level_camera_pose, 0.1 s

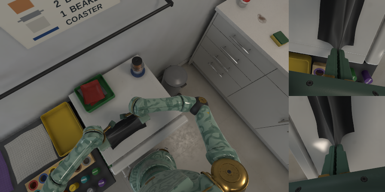R -16 833 155, 1 100 1, -55 0 83, 2. L -200 832 28, 1 100 0, 56 -1 -83, 2. Base. Camera 1795, 0 95 31, 100 0 0
R496708289501600501445500583002 L450708257501600500556499417002 B500500500

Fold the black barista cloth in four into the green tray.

R498702286502600499443501582000 L453702253501600499557498418000
